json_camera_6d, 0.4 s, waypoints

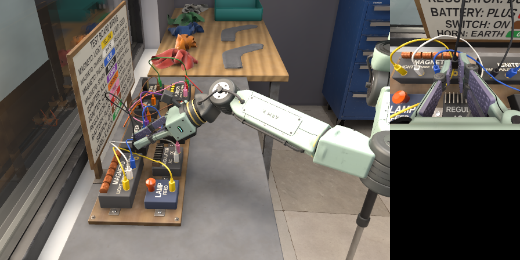R -134 27 889, -85 43 31, 4 -53 85, 11. Base. Camera 594, -2 -85 -52
{"arm": {"position": [-0.134, 0.027, 0.889], "rotation": [-0.526, -0.734, -0.430, 0.045, -0.529, 0.848], "gripper": 0.011}, "base": [0.000, 0.000, 0.000]}

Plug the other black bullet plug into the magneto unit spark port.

{"arm": {"position": [-0.134, 0.036, 0.895], "rotation": [-0.525, -0.734, -0.431, 0.043, -0.529, 0.848], "gripper": 0.000}, "base": [0.000, 0.000, 0.000]}
